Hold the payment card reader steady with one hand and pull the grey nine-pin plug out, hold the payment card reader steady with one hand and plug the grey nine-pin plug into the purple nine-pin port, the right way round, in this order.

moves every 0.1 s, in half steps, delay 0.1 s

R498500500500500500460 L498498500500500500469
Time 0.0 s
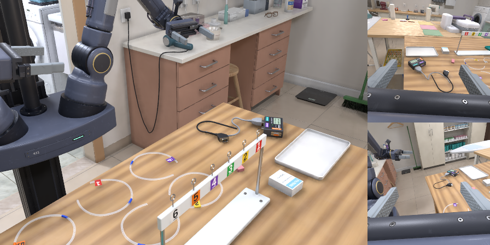C528 R425567455577517561561506421110e329521468 L515589567559517421420498440110e445522574

R504502504500502500460 L502500498
R516508511500504502460 L508502494502504500500
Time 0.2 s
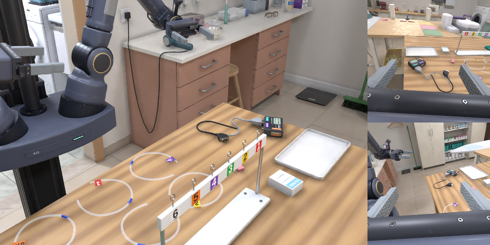C528 R425567455578517561561506421110e329521468 L515589567559517421420498440110e445522574

R533518523498506504500 L515506485506508500500
R551528532496508504460 L521510479508510502500
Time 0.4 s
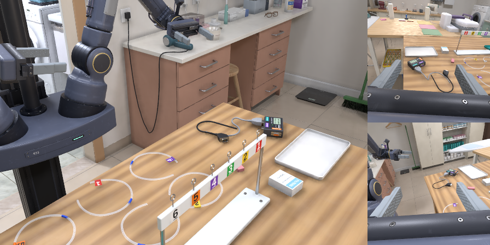C528 R427569457578518559559506420089e330521468 L516590566557518420419499442087e446522574

R572538543496512506500 L531514471512512503500
R584546550496514508500 L539518466514514503500
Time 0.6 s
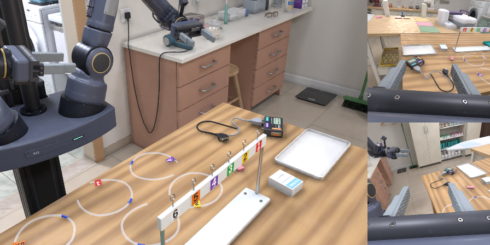C528 R434572461580520556556506418060e331521467 L519591563553521418416500445079e447523575

R592550556494516508500 L546520460516518501500
R599554558494518510500 L552524454518522503500
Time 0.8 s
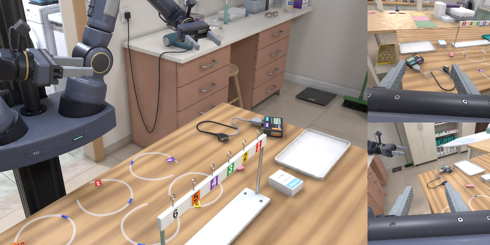C528 R444577467582523552552507415056e336520466 L524593559548526416413502451079e448523576

R597554560494518510500 L556526450520522503500
R599554560494518510500 L560528447522524503500
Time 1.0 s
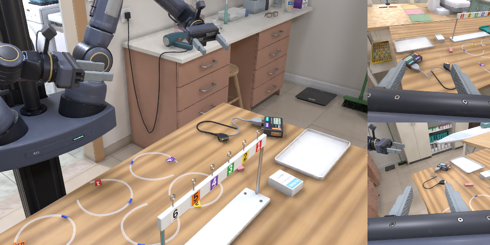C528 R455583473584528546546507412056e343520465 L530596554540533414409504459079e452525578

R597552558494518508500e599506516 L558526450522524503500
R597554560496518508500e605510530 L558526450522524503500
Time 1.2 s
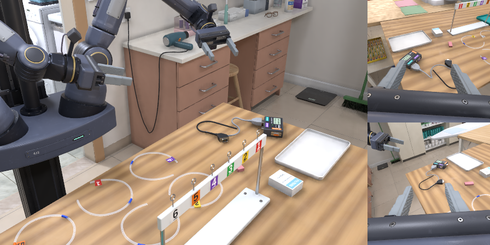C528 R465589479586532540540507409056e352521465 L537599548532540414405506468079e457528579

R597552560494518508500e606514544 L558526450520522503500
R597552558494518510500e605520562 L558526452520522503500
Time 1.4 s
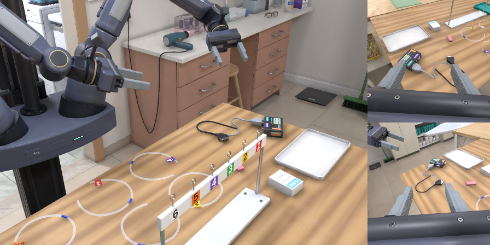C528 R476595486587535534534507406056e364522468 L543603543523548415403507477079e463531580

R597552560494518510500e603526580 L556524450522524503500
R597552560494518508500 L556526450522524503500
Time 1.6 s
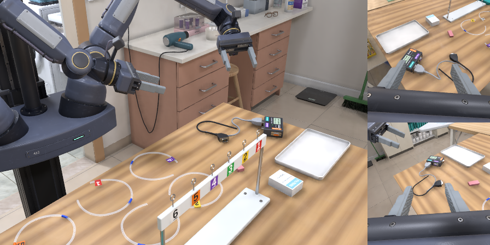C528 R487601492587540528528506404056e375524474 L550606537515554417401507487079e470536580

R597550558494518508500 L556530452520524503500
R595550558496518508500 L554534454520522503500
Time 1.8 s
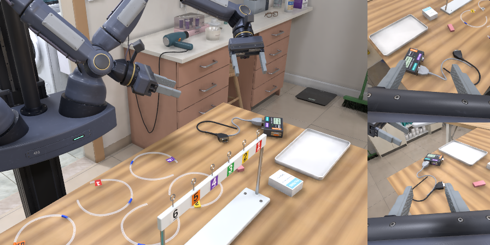C528 R498607499588543522522505403056e386527483 L557609532506561421400506497079e478542578

R595552558496518508500e577570623 L552538456520522503500
R594556556494518508500e571584625 L550542458520524503500
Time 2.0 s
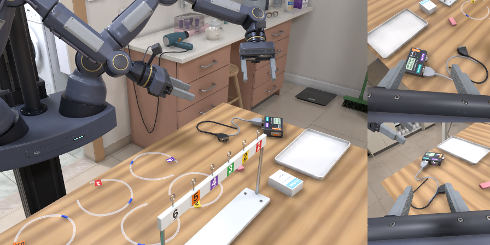C528 R508613505587547516515504401056e395533493 L563613527499567426400504506079e486549574

R594558556494518506500e568594597 L542546462518522501500
R592560548494518506500 L533546469516516501500
